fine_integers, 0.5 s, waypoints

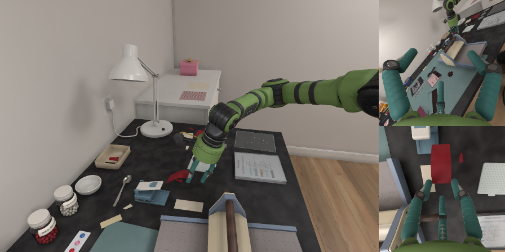R 380 -510 87, 24 -23 -94, -29 -95 16, 45. L 394 50 255, 11 -99 -7, -98 -9 -16, 102. Camera 681 -78 555, -48 -74 -48, -84 55 0
38050,-50962,8728,28887,-3914,3981,4480,39396,4994,25454,12609,-13376,13660,10200

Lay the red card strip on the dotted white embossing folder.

24399,-61438,7169,27509,-4515,5299,3904,39336,4987,25485,12621,-13386,13669,10200
